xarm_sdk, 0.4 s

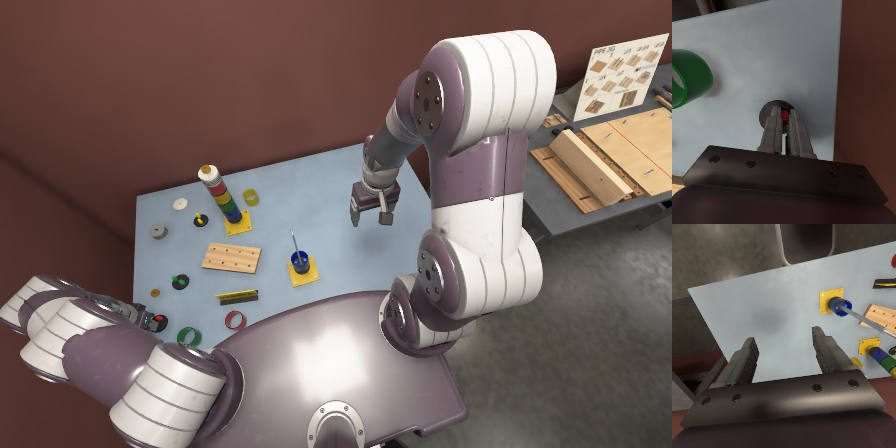R 330 -214 392, 0 0 -100, 0 100 0, 76. L 345 505 34, 0 0 -100, 34 94 0, 12. Base. Camera 5 -19 996, 47 -15 -87, -30 -95 0
right.set_servo_cartesian([329.8, -213.5, 392.3, -179.8, 0.2, 179.8])
right.set_gripper_position(684)
left.set_servo_cartesian([344.5, 505.5, 33.5, -179.8, -0.1, 160.3])
left.set_gripper_position(105)
base.move(0.0, 0.0, 0.0)

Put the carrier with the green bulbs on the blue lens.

right.set_servo_cartesian([330.1, -213.3, 392.3, -179.8, 0.2, 179.8])
left.set_servo_cartesian([343.9, 505.7, 33.3, -179.7, -0.1, 160.3])
left.set_gripper_position(196)
base.move(0.0, 0.1, 0.0)
